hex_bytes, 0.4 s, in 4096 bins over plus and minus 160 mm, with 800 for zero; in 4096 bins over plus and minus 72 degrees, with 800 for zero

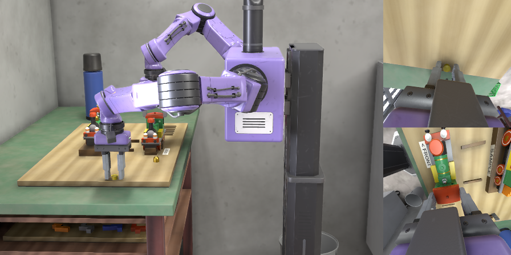R -133 396 1829, -1 100 1, -100 -1 7, 60. L -227 493 1463, 0 100 0, 100 0 -8, 29. Base. Camera 526, 0 24 97, 100 2 0

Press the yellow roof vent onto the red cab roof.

7FF7FD847803804800791800800800800800800B08800800800
